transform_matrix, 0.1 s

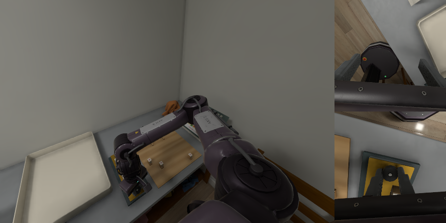R 391 -176 43, 0 0 -100, -12 99 0, 27. L 444 267 292, 0 0 -100, 67 -75 0, 110. Base. Camera 113 -66 669, 54 -61 -58, -75 -66 0
right matrix: -0.993 -0.119 -0.002 0.391 -0.119 0.993 -0.001 -0.176 0.002 -0.001 -1.000 0.043; gripper: 0.027
left matrix: 0.746 0.666 -0.003 0.444 0.666 -0.746 0.000 0.267 -0.002 -0.002 -1.000 0.292; gripper: 0.110
base: 0.000 0.000 0.000

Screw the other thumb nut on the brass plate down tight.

right matrix: -1.000 -0.023 -0.003 0.391 -0.023 1.000 -0.001 -0.176 0.003 -0.001 -1.000 0.042; gripper: 0.042
left matrix: 0.746 0.665 -0.003 0.444 0.665 -0.746 0.001 0.267 -0.002 -0.002 -1.000 0.292
